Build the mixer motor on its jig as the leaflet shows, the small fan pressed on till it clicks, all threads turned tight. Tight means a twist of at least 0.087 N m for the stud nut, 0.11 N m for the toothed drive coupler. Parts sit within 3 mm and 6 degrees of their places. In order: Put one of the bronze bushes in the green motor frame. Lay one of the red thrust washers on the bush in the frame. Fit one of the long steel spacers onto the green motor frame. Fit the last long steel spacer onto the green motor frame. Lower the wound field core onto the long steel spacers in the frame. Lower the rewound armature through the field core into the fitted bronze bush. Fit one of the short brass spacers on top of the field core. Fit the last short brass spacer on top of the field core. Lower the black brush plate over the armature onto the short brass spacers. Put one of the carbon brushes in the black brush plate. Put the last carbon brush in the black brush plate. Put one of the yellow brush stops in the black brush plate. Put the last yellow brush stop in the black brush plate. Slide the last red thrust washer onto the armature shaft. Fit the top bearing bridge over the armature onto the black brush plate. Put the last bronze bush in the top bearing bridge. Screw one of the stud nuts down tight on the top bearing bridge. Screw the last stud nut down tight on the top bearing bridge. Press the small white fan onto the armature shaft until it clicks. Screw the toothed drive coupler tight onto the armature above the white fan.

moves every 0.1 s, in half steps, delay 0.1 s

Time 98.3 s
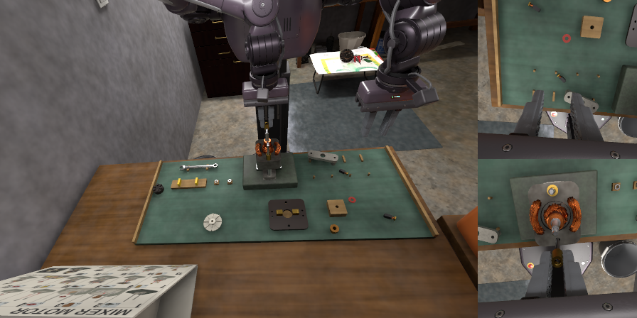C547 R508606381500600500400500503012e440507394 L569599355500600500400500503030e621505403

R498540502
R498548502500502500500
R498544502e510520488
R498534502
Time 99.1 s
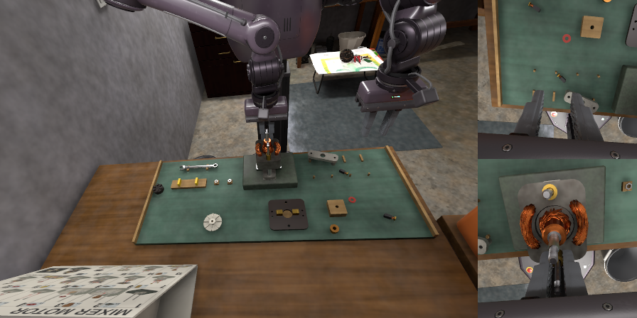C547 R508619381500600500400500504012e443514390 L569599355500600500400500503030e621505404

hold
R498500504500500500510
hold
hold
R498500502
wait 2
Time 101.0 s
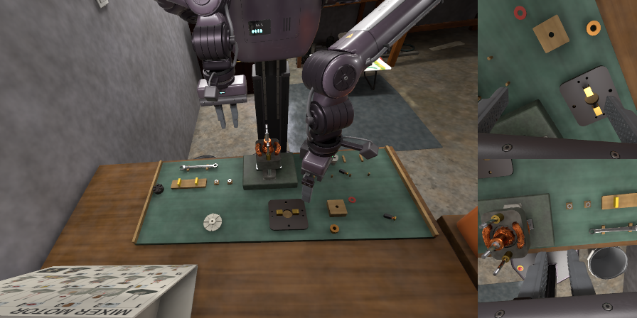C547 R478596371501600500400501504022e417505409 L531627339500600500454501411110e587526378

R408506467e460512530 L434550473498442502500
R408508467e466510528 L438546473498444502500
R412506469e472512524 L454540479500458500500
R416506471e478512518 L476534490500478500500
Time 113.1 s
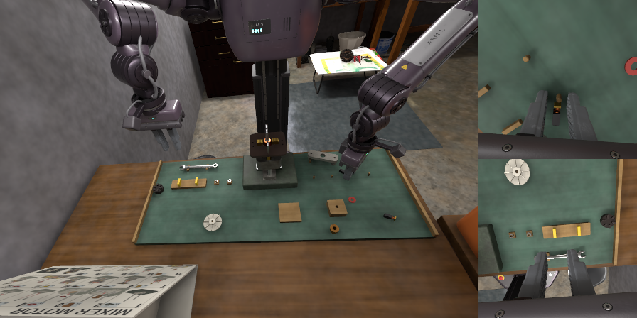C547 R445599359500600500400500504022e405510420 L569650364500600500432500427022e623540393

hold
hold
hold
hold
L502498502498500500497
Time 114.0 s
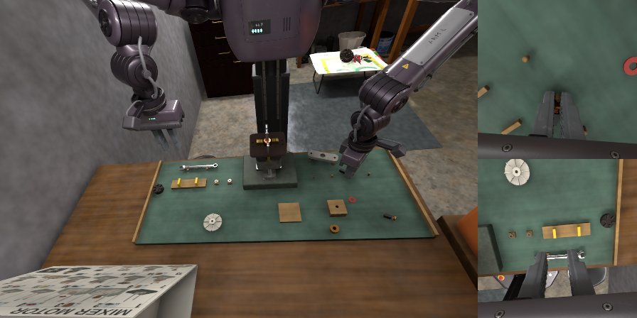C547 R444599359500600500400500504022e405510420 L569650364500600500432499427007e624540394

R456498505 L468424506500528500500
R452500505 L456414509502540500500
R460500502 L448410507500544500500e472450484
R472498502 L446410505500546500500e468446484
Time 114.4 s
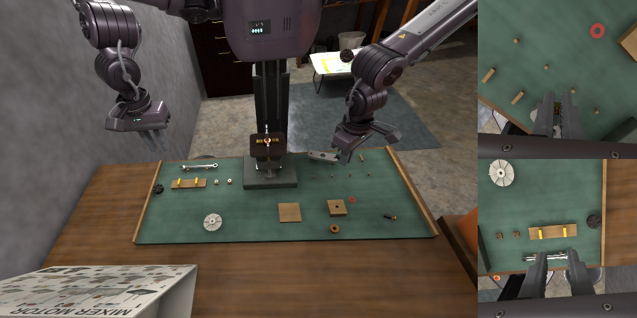C547 R435599360500600500400500504022e402511424 L561632365500600500417500445007e623533393

R486498502 L446410507500550500500
L442414509500552500500e452442485
L434422509502560500500e440430485
L426430509502568500500e434440483
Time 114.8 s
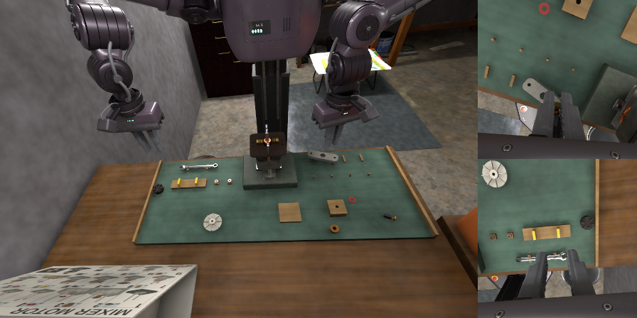C547 R432599360500600500400500504022e401512425 L546611366500600500401500488007e612516390

L420442509500572500500e432456483
L416454511500572500500e428464483
L416464511500574500500e424470485
L418470511500574500500e424474487
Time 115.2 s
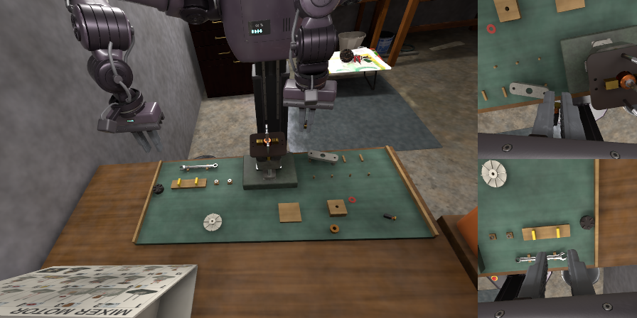C547 R432599360500600500400500504022e401512425 L530601368500600500407500537007e600508388

L418474509500574502500e424478491
L418478509500574502500e422478497
L420482511500574500500
L418490511500574500500
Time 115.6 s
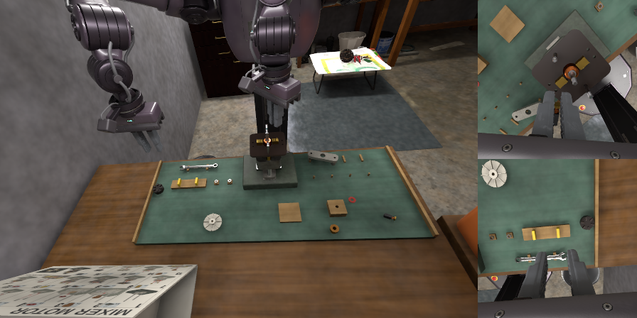C547 R432599360500600500400500504022e401512425 L511596370500600500443500582007e582502386

L420510509500574502500
L426532509500570502500
L446556507498550502500
L468574504498530502500
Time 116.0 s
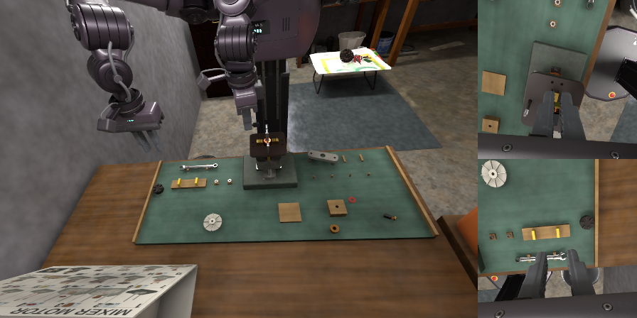C547 R432599360500600500400500504022e401512425 L493600373501600500493500600007e564502387

L488568504500514502500
L500548502500504500500
L502522502
hold
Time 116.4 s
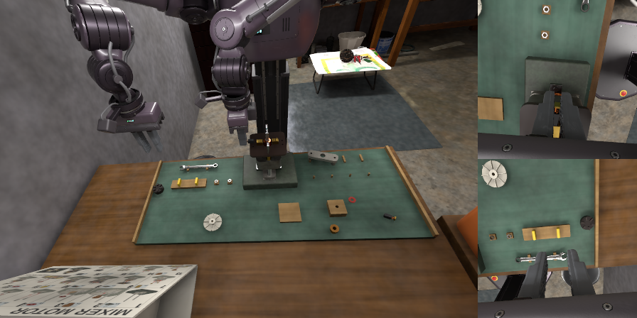C547 R432599360500600500400500504022e401512425 L490613373501600500503500600007e557509385

L502498504
L504500502500500502500
L504500502
hold
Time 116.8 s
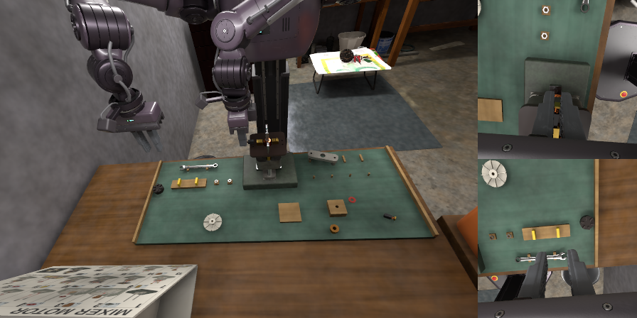C547 R432599360500600500400500504022e401512425 L490614373500600500503500600007e557509385

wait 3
R500498502
hold
R502498502
hold
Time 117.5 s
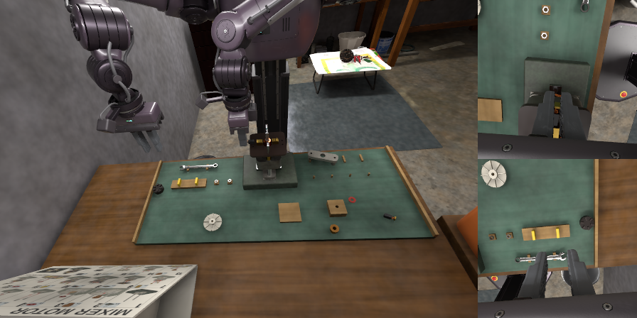C547 R432599360500600500400500504022e401512425 L490614373500600500503500600007e557509385

hold
L508504504498502500500
L512510504
L514506502
L516500502
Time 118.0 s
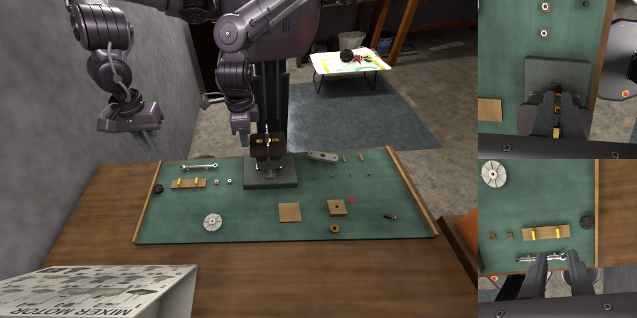C547 R432599360500600500400500504022e401512425 L492615373500600499504501600007e558510384

L512498502
hold
hold
hold
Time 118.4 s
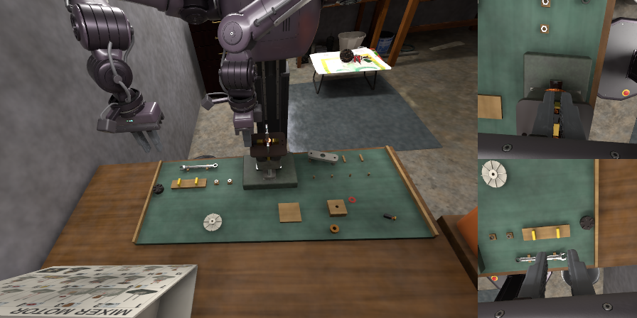C547 R432599360500600500400500504022e401512425 L493615373500600500504501600007e559509384

L510498502
L516498502
L520500502
L518500502
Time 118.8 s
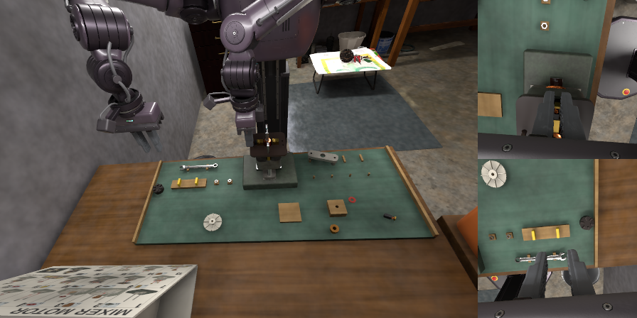C547 R432599360500600500400500504022e401512425 L495615373500600500504500600007e561509384

L512498502
L508498502500500498500
L504500502
hold
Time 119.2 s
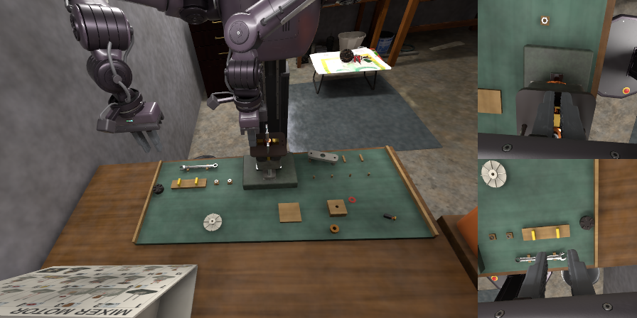C547 R431599360500600500400500504022e401512425 L497615373500600500504500600007e562509384

hold
hold
L502498502500500500509
hold
hold
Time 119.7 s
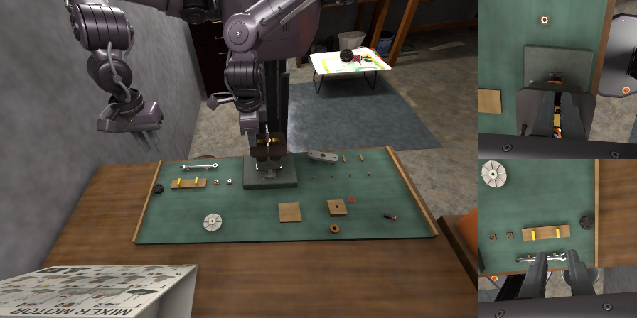C547 R432599360500600500400500504022e401512425 L497615373500600500504500600007e562509384

hold
hold
hold
L502484502
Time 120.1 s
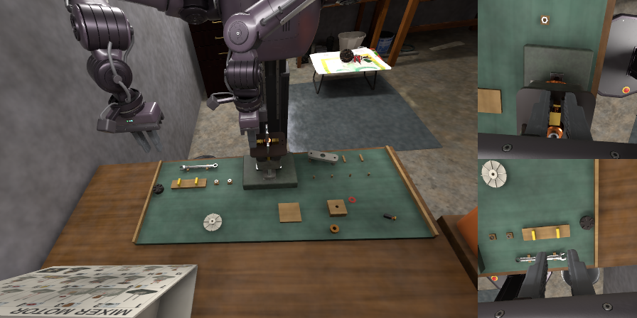C547 R432599360500600500400500504022e401512425 L497615373500600500504500600016e562509384

L502460502
L504432502
L504410504
L518414496500488500500
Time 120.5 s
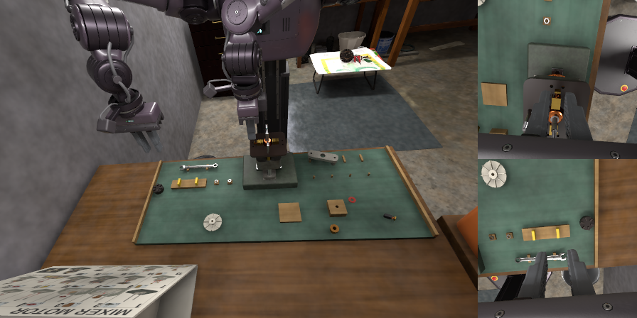C547 R432599360500600500400500504022e401512425 L497601373500600500504500600016e565502387

L542436481500466500500
L564474469500448500506
L580516461502436500500
L586544459502430500500
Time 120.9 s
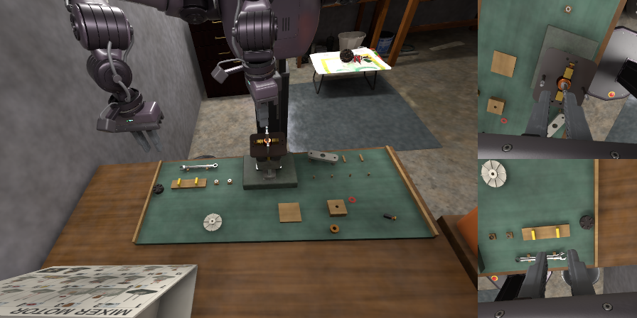C547 R432599360500600500400500504022e401512425 L507594368500600499474501597016e574499388

L586550459500430500500
L584548461498430500500
L584546463498430500500
L586548463500430500500
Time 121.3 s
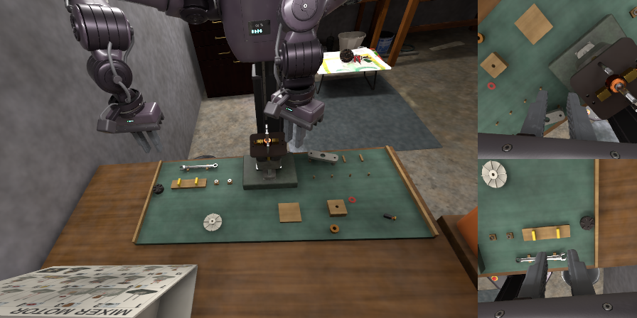C547 R432599360500600500400500504022e401512425 L528606356500600500423500564022e592510384

L586548459500430500500
L586548459500430500500e542534501
L584546459500430500500
L584546459498430500500
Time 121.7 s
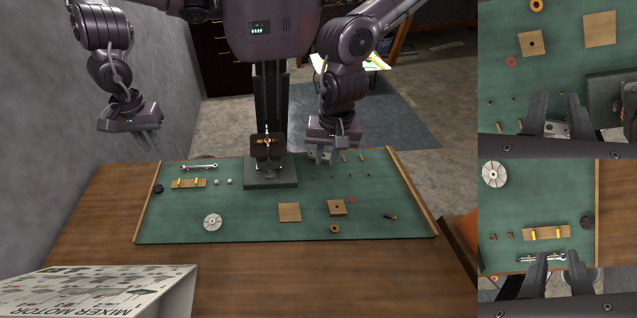C547 R432599360500600500400500504022e401512425 L544616348500600501402500520022e601516384

L586546461498430500500
L586546461500430500500
L584548459500430500500
L584548459500432500500
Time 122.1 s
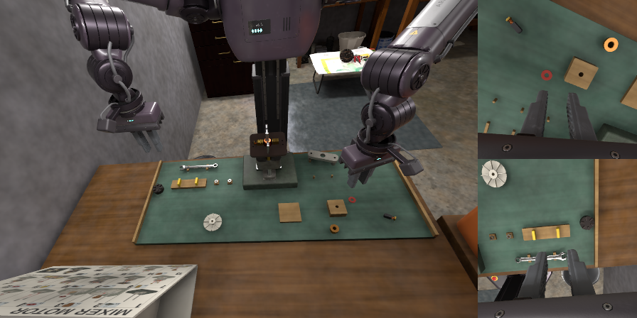C547 R432599360500600500400500504022e401512425 L563627338500600501406500466022e610525386

L584546461500430500500
L580544461498432498500
L578542463498436498500e496532494
L560538471498450500500
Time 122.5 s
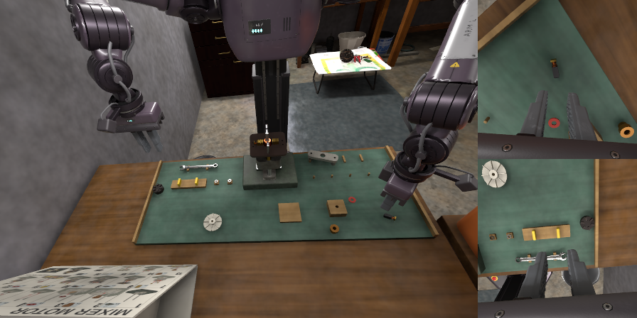C547 R432599360500600500400500504022e401512425 L583639327500600500442500419022e614536386

L534536484498470500500
L514526496500488500500
L504510500
hold
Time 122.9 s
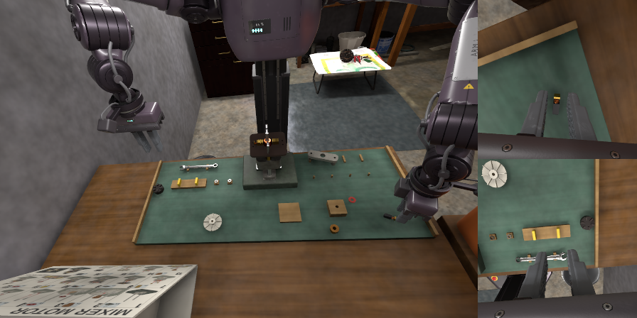C547 R432599360500600500400500504022e401512425 L587645324500600500454500411022e613539386

hold
hold
hold
L500512502
L500524504498500498500
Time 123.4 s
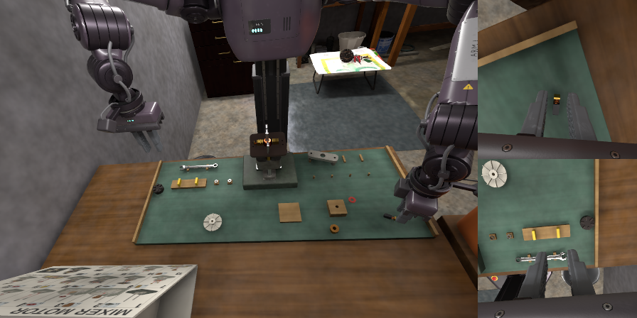C547 R432599360500600500400500504022e401512425 L587645324500600500453500412022e613540386

L500526504
L500518502
L500508502
hold
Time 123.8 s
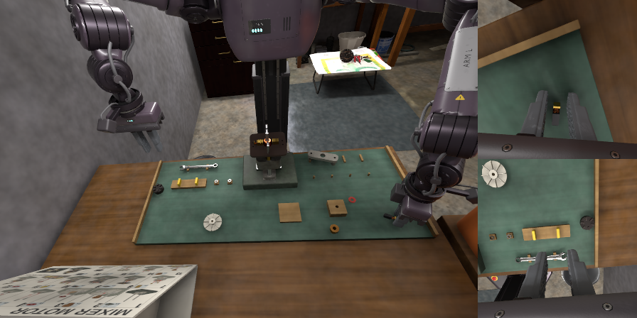C547 R432599360500600500400500504022e401512425 L587650324501600499453500412022e612543385

hold
L500498502500500500485
hold
L500500504
hold
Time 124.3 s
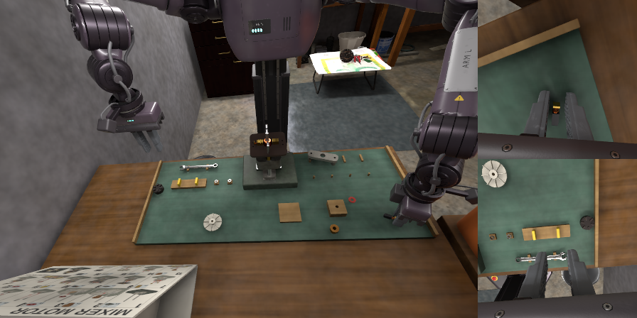C547 R432599360500600500400500504022e401512425 L587650324501600500453500412010e612543385

hold
hold
L502498502500500500497
hold
L500498502
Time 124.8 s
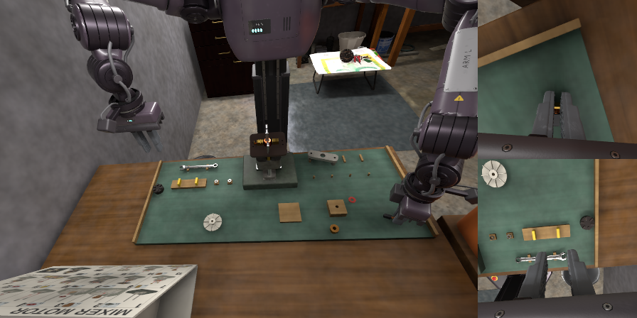C547 R432599360500600500400500504022e401512425 L587650324501600500453500412007e612543385

hold
hold
L490480510500498500500
L476460520500494500500
L454452535500490500500
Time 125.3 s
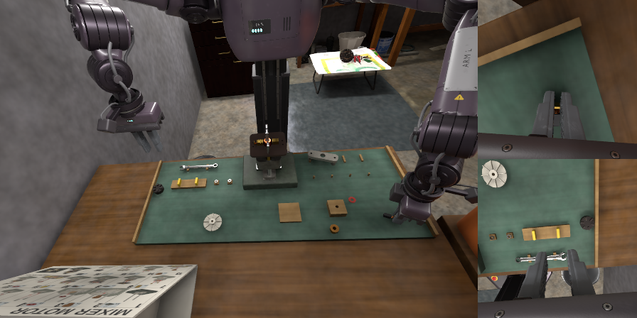C547 R432599360500600500400500504022e401512425 L586647325501600500454500411007e613540386

L435454551500486500500
L425456557500486500500e506480504
R500498502 L425456559500484500500e498480500
L423456559500484502500e494484498
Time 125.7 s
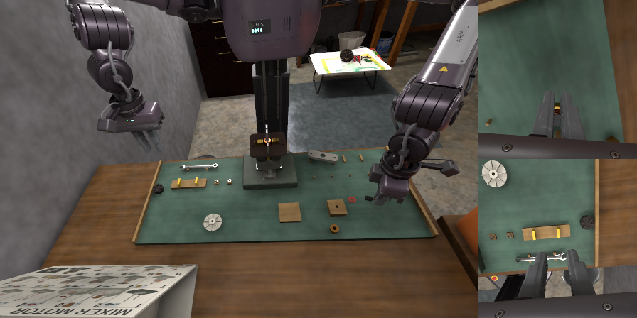C547 R432599360500600500400500504022e401512425 L571637336501600499464499407007e616536388

Re506494494 L423456559502484502500
L423454557502484500500e476478486
L423456557502486500500e470470484
L425458559502486500500e464464484
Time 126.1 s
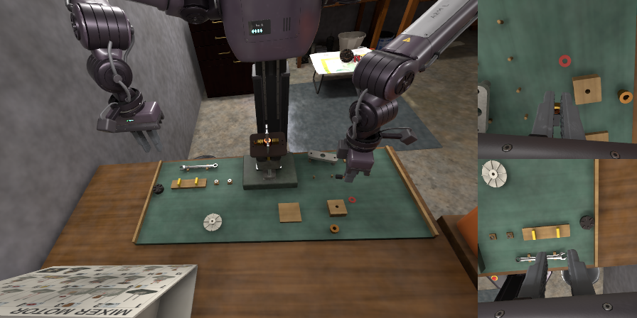C547 R432599360500600500400500504022e401512425 L556628348500600499474499403007e613532387

L423456559500484500500e458458485
L423456557500484502500e448458485
L425456557502484502500e446460487
L431458555502484500500e448466489
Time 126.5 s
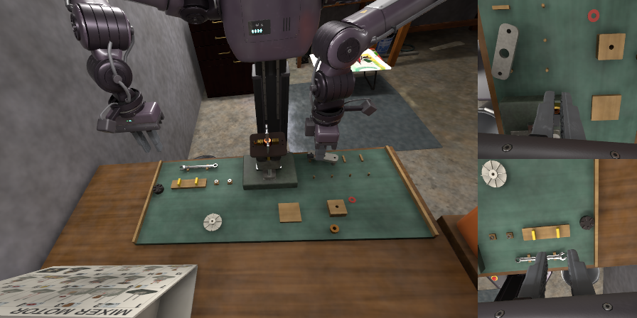C547 R432599360500600500400500504022e401512425 L539619361500600499486499401007e604523384

L437464551500486500500e448462493
L456484537500492502500e460472496
L478506520502496502500
L494510508
